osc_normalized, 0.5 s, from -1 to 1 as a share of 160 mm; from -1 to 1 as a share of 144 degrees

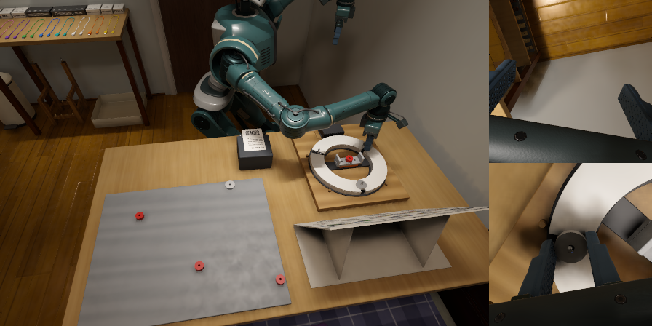R 583 -260 66, 13 -4 -99, -27 -96 1, 33. L 389 150 266, 0 0 -100, 0 100 0, 110. Base. Camera 321 -1083 792, -16 63 -76, 96 27 1

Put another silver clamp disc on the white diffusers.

[0.001, 0.001, -0.045, 0.000, 0.000, 0.000, 1.00, 0.000, 0.000, 0.000, 0.000, 0.000, 0.000, -1.00, 0.000, 0.000, 0.000]
